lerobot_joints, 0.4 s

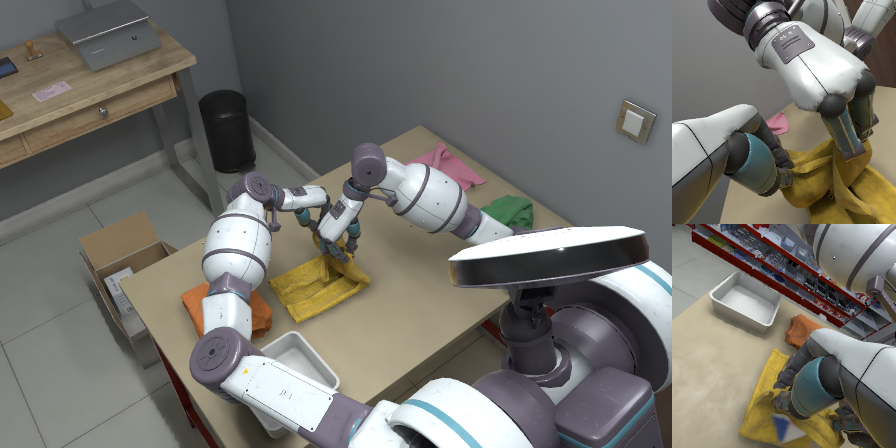R joints 73 29 -31 102 70 -99 -31, 703 -111 153, -3 -14 -99, 20 97 -14, 0, tips 21 46 154, 31 65 155, 6 64 154. L joints 99 17 -68 65 112 -67 -62, 816 -127 159, -4 -27 -96, 14 95 -27, 0, tips 20 -46 154, 29 -63 155, 6 -60 154. Torso joints 438. Base. Camera -140 536 1307, 57 -42 -70, -63 -77 -5
{"right_j1.pos": 73.1, "right_j2.pos": 28.5, "right_j3.pos": -31.4, "right_j4.pos": 101.7, "right_j5.pos": 69.6, "right_j6.pos": -99.5, "right_j7.pos": -31.1, "right_grip.pos": 0, "right_thumb_x.pos": 21.2, "right_thumb_y.pos": 46.2, "right_thumb_z.pos": 153.9, "right_index_x.pos": 31.2, "right_index_y.pos": 65.4, "right_index_z.pos": 155.2, "right_middle_x.pos": 6.1, "right_middle_y.pos": 64.2, "right_middle_z.pos": 153.6, "left_j1.pos": 98.9, "left_j2.pos": 16.9, "left_j3.pos": -68.3, "left_j4.pos": 65.1, "left_j5.pos": 112.0, "left_j6.pos": -67.2, "left_j7.pos": -61.6, "left_grip.pos": 0, "left_thumb_x.pos": 20.5, "left_thumb_y.pos": -45.9, "left_thumb_z.pos": 153.7, "left_index_x.pos": 29.1, "left_index_y.pos": -62.7, "left_index_z.pos": 154.9, "left_middle_x.pos": 6.2, "left_middle_y.pos": -60.0, "left_middle_z.pos": 154.1, "t1.pos": 438.0, "forward.pos": 0.0, "left.pos": 0.0, "turn_left.pos": 0.0}

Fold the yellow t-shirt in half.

{"right_j1.pos": 73.5, "right_j2.pos": 25.3, "right_j3.pos": -35.5, "right_j4.pos": 99.5, "right_j5.pos": 65.5, "right_j6.pos": -98.3, "right_j7.pos": -30.6, "right_grip.pos": 0, "right_thumb_x.pos": 25.0, "right_thumb_y.pos": 75.8, "right_thumb_z.pos": 142.1, "right_index_x.pos": 28.8, "right_index_y.pos": 45.6, "right_index_z.pos": 146.4, "right_middle_x.pos": 6.6, "right_middle_y.pos": 57.0, "right_middle_z.pos": 150.0, "left_j1.pos": 96.2, "left_j2.pos": 18.6, "left_j3.pos": -66.8, "left_j4.pos": 62.2, "left_j5.pos": 115.7, "left_j6.pos": -69.8, "left_j7.pos": -69.7, "left_grip.pos": 0, "left_thumb_x.pos": 25.0, "left_thumb_y.pos": -75.2, "left_thumb_z.pos": 142.2, "left_index_x.pos": 28.6, "left_index_y.pos": -42.1, "left_index_z.pos": 145.9, "left_middle_x.pos": 7.2, "left_middle_y.pos": -51.9, "left_middle_z.pos": 149.7, "t1.pos": 437.8, "forward.pos": 0.0, "left.pos": 0.0, "turn_left.pos": 0.0}
